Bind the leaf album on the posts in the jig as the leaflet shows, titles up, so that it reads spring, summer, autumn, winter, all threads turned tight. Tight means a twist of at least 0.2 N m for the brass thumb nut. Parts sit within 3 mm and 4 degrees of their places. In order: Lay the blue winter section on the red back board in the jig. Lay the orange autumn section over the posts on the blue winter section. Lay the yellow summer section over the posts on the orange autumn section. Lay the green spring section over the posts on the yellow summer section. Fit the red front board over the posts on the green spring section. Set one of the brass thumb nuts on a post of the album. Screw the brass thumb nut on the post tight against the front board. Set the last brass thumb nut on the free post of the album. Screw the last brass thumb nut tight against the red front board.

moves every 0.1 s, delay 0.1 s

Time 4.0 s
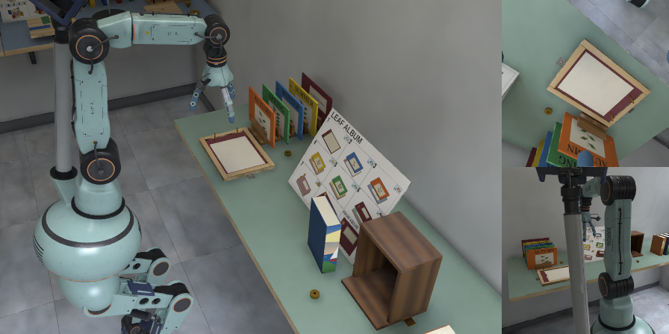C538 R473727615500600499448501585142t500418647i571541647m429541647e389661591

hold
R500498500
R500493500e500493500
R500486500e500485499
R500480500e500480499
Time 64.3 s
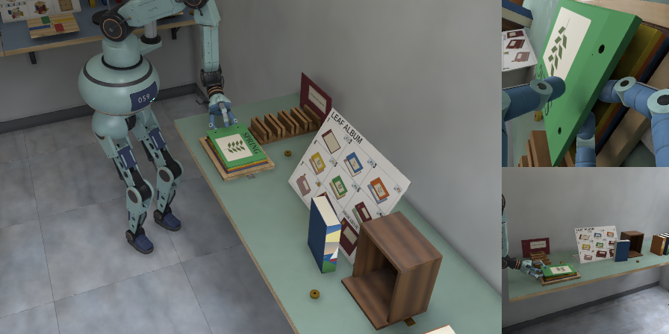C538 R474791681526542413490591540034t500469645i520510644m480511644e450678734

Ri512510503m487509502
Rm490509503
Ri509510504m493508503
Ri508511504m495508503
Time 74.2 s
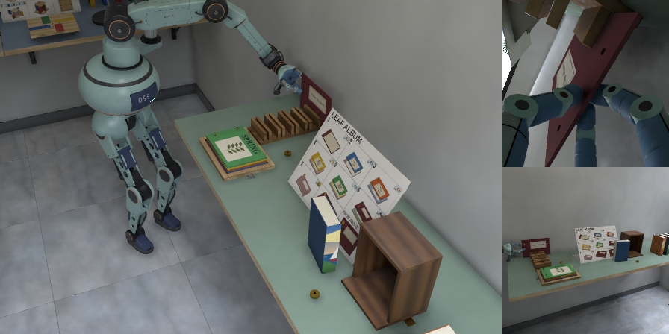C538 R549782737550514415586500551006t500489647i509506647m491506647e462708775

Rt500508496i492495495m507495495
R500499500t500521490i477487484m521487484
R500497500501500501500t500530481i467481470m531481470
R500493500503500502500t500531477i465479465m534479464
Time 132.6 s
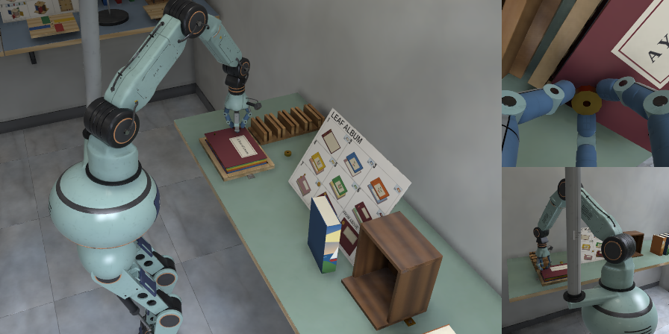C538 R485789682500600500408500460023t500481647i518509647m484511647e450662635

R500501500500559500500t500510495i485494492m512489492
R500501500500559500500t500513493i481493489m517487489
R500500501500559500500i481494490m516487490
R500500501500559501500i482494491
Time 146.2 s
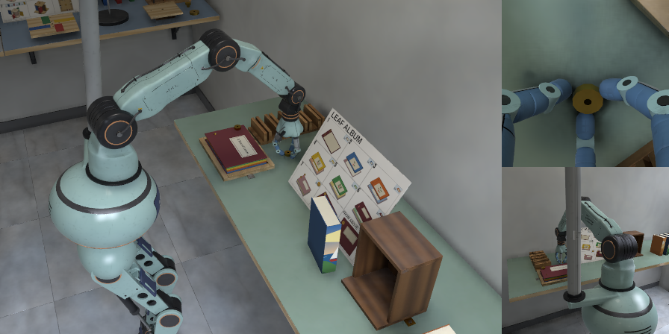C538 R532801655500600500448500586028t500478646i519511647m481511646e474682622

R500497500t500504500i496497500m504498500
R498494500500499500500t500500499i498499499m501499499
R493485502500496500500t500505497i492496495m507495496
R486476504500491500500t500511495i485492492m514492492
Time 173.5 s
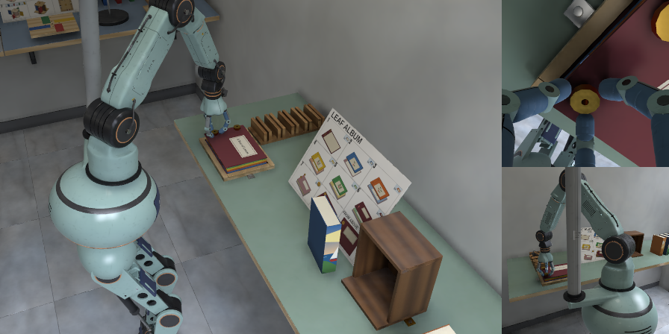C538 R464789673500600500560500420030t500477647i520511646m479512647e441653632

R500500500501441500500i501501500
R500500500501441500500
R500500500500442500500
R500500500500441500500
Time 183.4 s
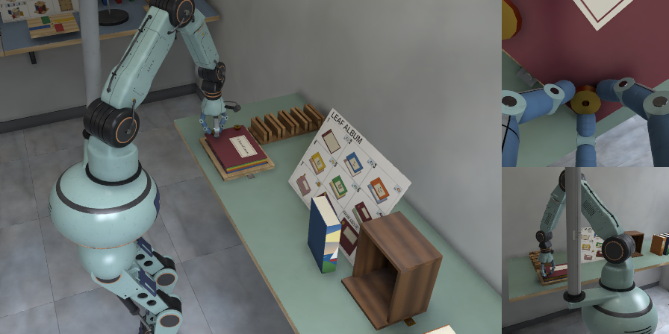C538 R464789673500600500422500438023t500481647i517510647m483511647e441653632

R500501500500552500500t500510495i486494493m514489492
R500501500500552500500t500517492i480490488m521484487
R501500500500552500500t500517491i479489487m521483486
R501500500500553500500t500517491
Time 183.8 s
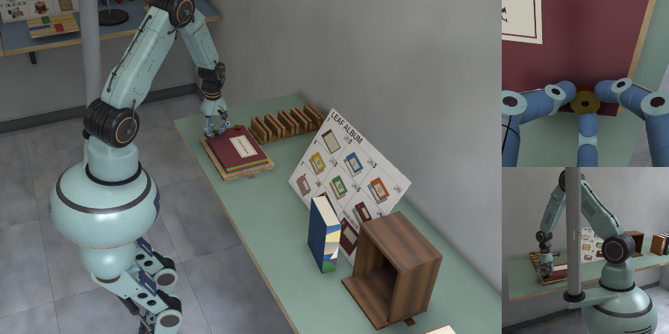C538 R464789673500600500401500510020t500482646i516509646m485512646e441653632

R500500500500552500500i479490488m519482487
R500500500500552500500
R500500500500552501500m518481487
R500500500500553501500
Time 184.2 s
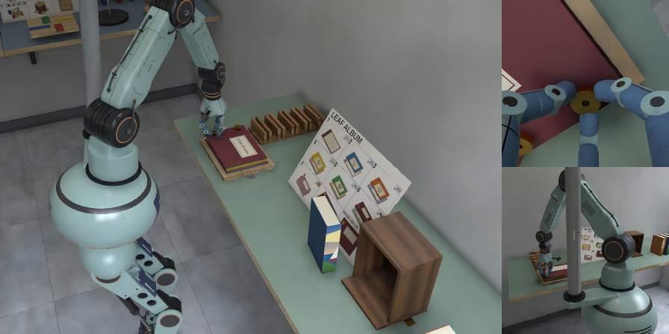C538 R464789673500600500430500571020t500482646i516508646m486512646e441653632

R500500499500552500500
R500500499500553500500i477493487m516480487
R500500500500550500500
R500500500500536500500i475496487m516482488
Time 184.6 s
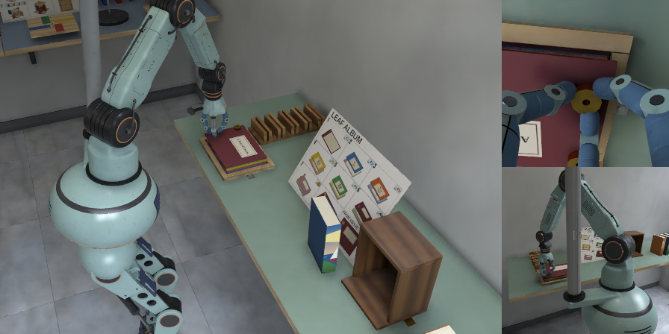C538 R464790673500600500511500599020t500482646i518506646m486510646e442653632

R500500500500522500500
R500499500500515500500i474502488m516479487
R500500500500499500500i473503488m514477487
hold
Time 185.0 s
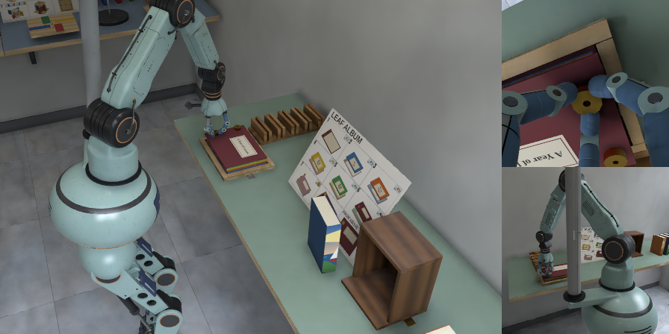C538 R464790673500600500549500587019t500484646i518502645m487513646e441653632

Ri473504488m514476487
hold
Rt501515492i473505487m515475486
hold
R501500499500505500500t501517491i470504486m516474484
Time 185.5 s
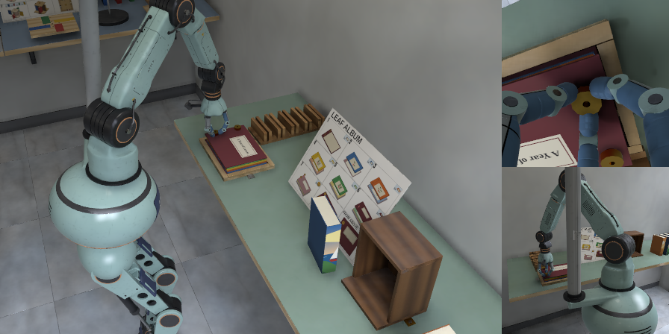C538 R464790673500600500544500590019t500484646i517503645m486512646e441653632

R501500499500510500500t501517491i470504486m517473484
R501500499500509501500t501517491
Rt501517491
R501500499500502500500t501517491
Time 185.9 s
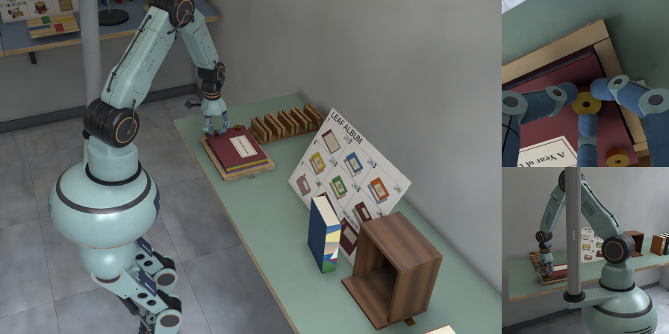C538 R464789673501600500551500586019t500484646i517504645m485511646e441653632

hold
Rt501517491m517473483
Rt501515492i473500486m519477484
R501499499t500507497i489498495m509491495
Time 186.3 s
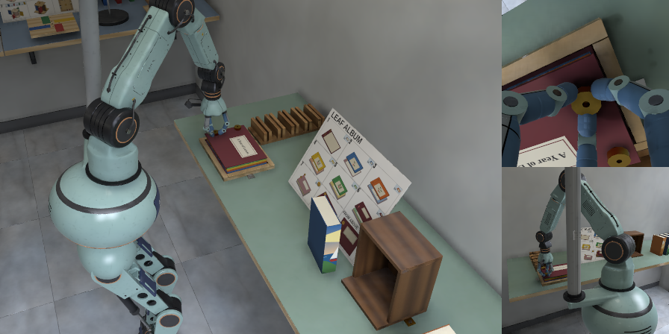C538 R464789673500600500552500585019t500484646i516505646m485511647e441653632

R501496499t500499500i501500500m500501500
R500486498t500497500i502502500m498501500
R499474496t500496500i503503500m496501500
R492465488t500487500i509508500m489505499
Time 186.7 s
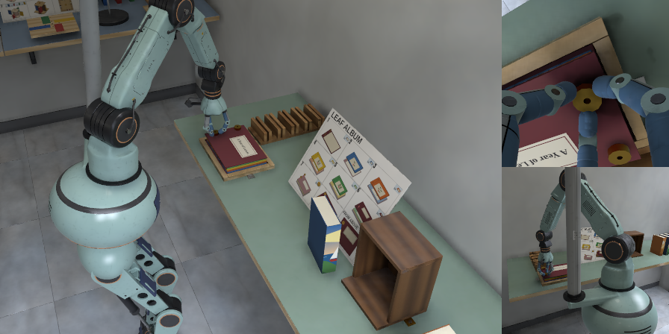C538 R464787673500600500553500585022t500482646i519505646m484512647e441651631

R485460478t500482501i514511501m484508500
R480459470i512510501m487506500
R477460465
R480468470t500497500i503503500
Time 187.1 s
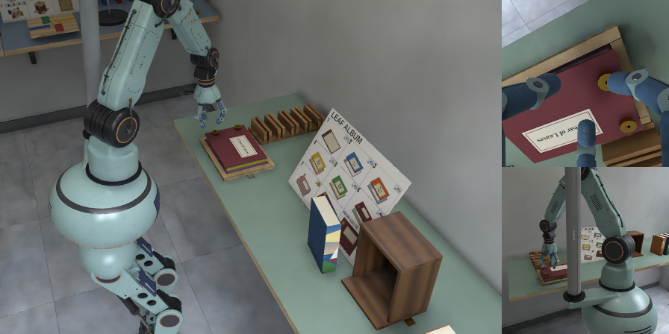C538 R459770664501600500553499585053t500465647i530515647m470518647e432639617

R485477478i501502500
R492488488
hold
R500500500
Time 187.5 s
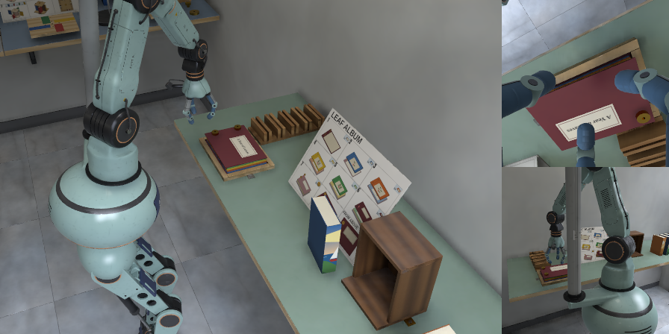C538 R452760654501600500553499585059t500462647i533519647m467519647e423631604

hold
hold
hold
hold
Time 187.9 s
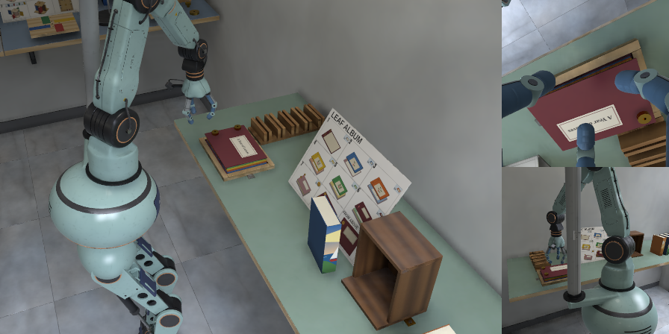C538 R452760654500600500553500585059t500462647i533519647m467519647e423631604

hold
hold
hold
hold
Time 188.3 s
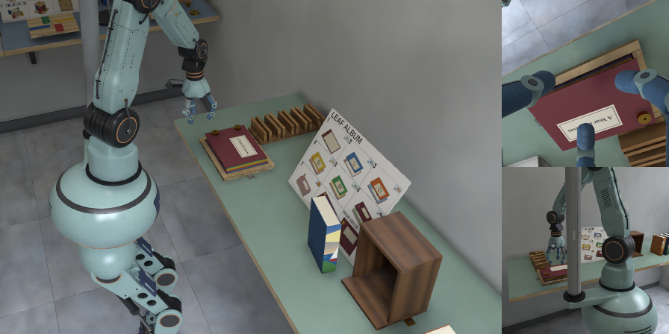C538 R452760654500600500553500585059t500462647i533519647m467519647e423631604

hold
hold
hold
hold
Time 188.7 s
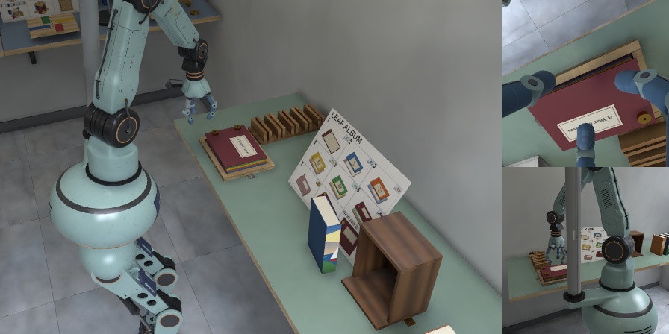C538 R452760654500600500553500585059t500462647i533519647m467519647e423631604

done
